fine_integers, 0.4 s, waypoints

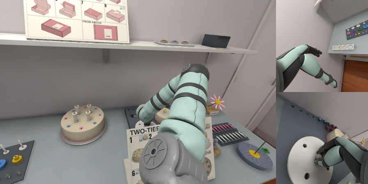R 210 -628 70, 0 0 -100, -8 -100 0, 12, tips 13 25 105, 20 49 106, 6 50 106. L 408 365 507, 0 0 -100, -100 0 0, 81, tips 13 10 103, 18 -89 104, 3 -90 105. Base. Head -66 27. Camera 75 -84 617, 32 -81 -48, -91 -41 8
21028,-62838,7017,-31383,1236,-40,1189,1298,2542,10480,1981,4939,10566,556,5042,10575,40770,36450,50673,-22182,22189,-4,8060,1269,1034,10331,1781,-8905,10425,344,-8954,10524,0,0,0,-11494,4678

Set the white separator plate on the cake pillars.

21038,-62810,7838,-31377,1236,-33,0,1341,3454,10269,1941,4742,10469,557,4589,10475,40806,36425,50668,-22184,22191,-3,8060,1269,1035,10330,1782,-8905,10425,344,-8954,10524,-5,3,1,-11476,4678
